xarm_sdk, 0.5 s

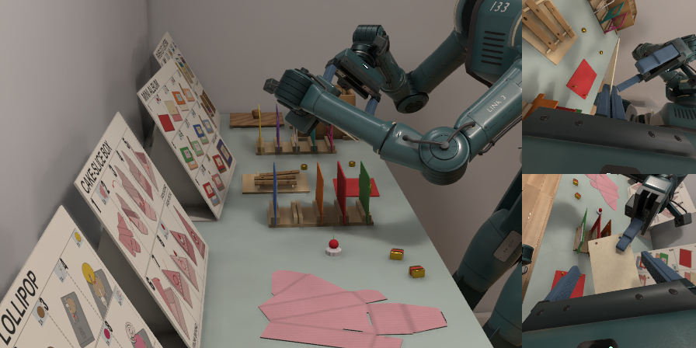R 414 -32 197, 36 73 -58, 75 15 65, 110. L 457 26 185, -39 -80 -46, -62 -14 77, 1. Base. Camera 644 1780 597, -3 -96 -29, -100 3 -2
right.set_servo_cartesian([413.7, -32.0, 197.2, 132.0, -29.7, 130.0])
right.set_gripper_position(850)
left.set_servo_cartesian([456.6, 26.4, 184.6, 120.9, -26.4, -40.8])
left.set_gripper_position(7)
base.move(0.0, 0.0, 0.0)

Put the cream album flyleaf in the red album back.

right.set_servo_cartesian([419.1, -16.1, 189.3, 132.4, -29.6, 130.1])
left.set_servo_cartesian([456.3, 27.0, 184.9, 120.9, -26.5, -40.8])
left.set_gripper_position(0)
base.move(-0.1, -0.1, 0.0)
